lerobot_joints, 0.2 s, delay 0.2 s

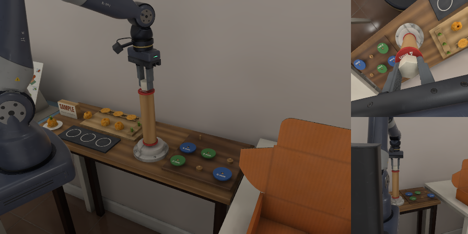R joints 9 22 92 0 65 167, 460 -62 279, 0 0 -100, -7 100 0, 31. Torso joints 545. Camera -52 -792 648, 58 65 -49, 74 -67 -2
{"j1.pos": 8.7, "j2.pos": 22.3, "j3.pos": 92.1, "j4.pos": -0.3, "j5.pos": 65.5, "j6.pos": 167.2, "grip.pos": 28, "t1.pos": 545.3}

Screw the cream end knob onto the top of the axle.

{"j1.pos": 8.7, "j2.pos": 22.4, "j3.pos": 92.0, "j4.pos": -0.2, "j5.pos": 65.5, "j6.pos": 167.2, "grip.pos": 40, "t1.pos": 545.3}
